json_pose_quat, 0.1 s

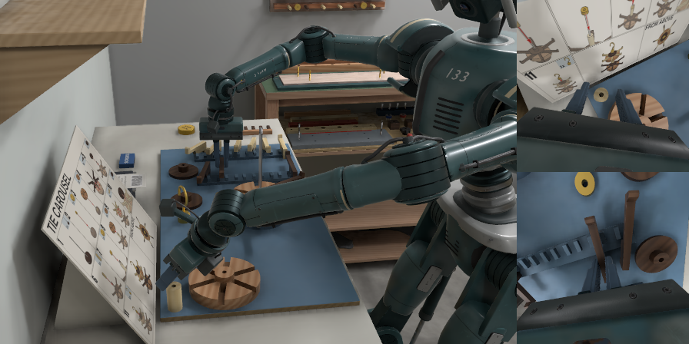R 498 -392 53, 1 1 -100, 98 -19 1, 11. L 686 132 87, 43 -41 -80, -70 -72 -1, 48. Base. Camera 759 1068 756, -22 -87 -44, -97 24 1
{"right": {"position": [0.498, -0.392, 0.053], "rotation": [0.003, -0.771, -0.637, -0.007], "gripper": 0.011}, "left": {"position": [0.686, 0.132, 0.087], "rotation": [0.115, 0.879, -0.359, 0.292], "gripper": 0.048}, "base": [0.000, 0.000, 0.000]}

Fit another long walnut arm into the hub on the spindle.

{"right": {"position": [0.499, -0.385, 0.085], "rotation": [0.002, -0.779, -0.627, -0.007], "gripper": 0.000}}
